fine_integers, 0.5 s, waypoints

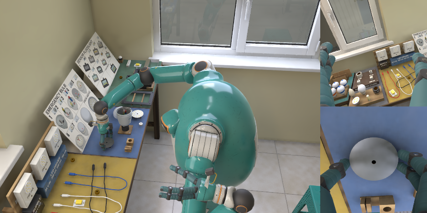R 522 -105 24, 1 0 -100, 0 -100 0, 78, tips 0 -48 146, 12 46 147, -12 46 147. L 112 422 418, 98 -13 12, -9 -94 -33, 126, tips 0 75 145, 12 -74 147, -12 -74 147. Base. Camera 25 1084 1244, 13 -77 -62, -99 -15 -2
52172,-10546,2420,31388,-58,111,7764,0,-4842,14562,1152,4619,14681,-1151,4646,14660,11191,42245,41847,-19338,4644,-22323,12610,0,7515,14544,1151,-7409,14653,-1152,-7409,14653,0,0,0

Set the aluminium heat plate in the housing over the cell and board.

51934,-10980,9762,31357,-271,194,6130,0,-4623,14564,1151,4388,14680,-1151,4375,14660,11193,42244,41845,-19337,4646,-22321,12610,0,7516,14544,1152,-7410,14652,-1152,-7410,14652,32,42,4
